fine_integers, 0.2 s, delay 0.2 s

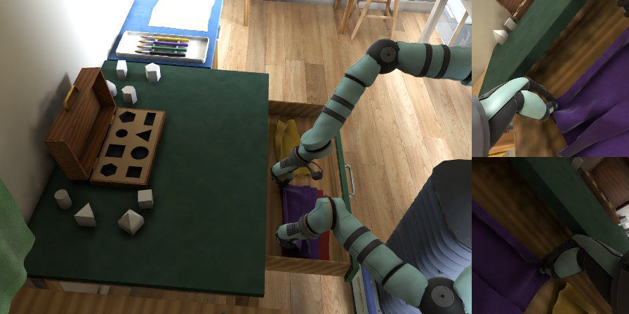R 623 -96 739, -13 0 -99, 99 -1 -13, 0, tips 14 30 105, 18 42 106, 3 38 105. L 611 109 739, -12 0 -99, -99 1 12, 0, tips 16 -42 100, 17 -51 104, 5 -26 98. Base. Camera 776 647 1728, 0 -65 -76, -100 -5 5
62330,-9621,73880,-21603,-21476,1335,0,1382,3029,10459,1839,4246,10562,336,3812,10543,61104,10882,73949,21511,-21676,-1354,0,1612,-4239,9994,1684,-5061,10408,498,-2617,9765,0,0,0

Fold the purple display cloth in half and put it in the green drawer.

61653,-9641,76556,-21605,-21480,1340,0,1964,7266,7680,1325,1232,8609,532,2393,9539,60436,10919,76625,21482,-21614,-1460,0,1863,-6789,8050,1681,-2551,9109,517,-2487,9661,-12,3,1
